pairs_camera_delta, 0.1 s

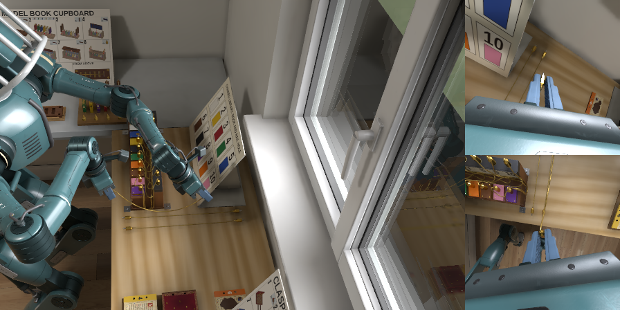R -351 109 1515, 14 61 78, 50 64 -59, 10. L -78 123 1605, 51 54 67, 42 53 -74, 10. Base. Camera 1349, 8 -72 -69

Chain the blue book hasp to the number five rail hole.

R: position x=+7 y=-26 z=-21 rotation rx=+1.2 ry=+0.9 rz=-1.5 grip=-10 | L: position x=-8 y=-56 z=-32 rotation rx=-7.2 ry=-12.9 rz=-0.8 grip=-10 | base forward=+0 left=+0 turn_left=+0.0
